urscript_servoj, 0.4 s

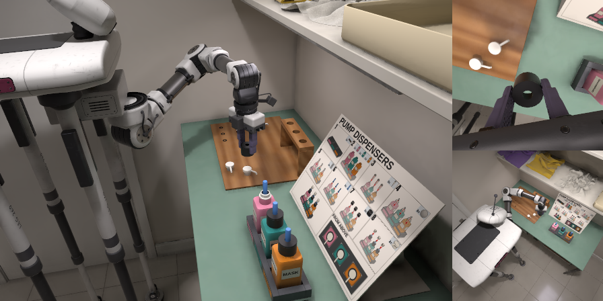R joints -45 112 71 121 62 94 -109, 587 -138 176, 0 1 -100, 48 -88 -1, 40. Torso joints 585. Base. Camera 406 -1012 703, 11 85 -52, 98 -17 -6
servoj([-0.7823, 1.9520, 1.2479, 2.1086, 1.0787, 1.6389, -1.9008])
rq_move(162)
set_torso([0.585])
set_base([0.000, 0.000, 0.0000])

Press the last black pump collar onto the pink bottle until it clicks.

servoj([-0.4489, 1.9673, 1.2624, 1.9229, 1.0876, 1.7008, -2.0635])
rq_move(188)
set_base([0.000, 0.000, -0.0001])
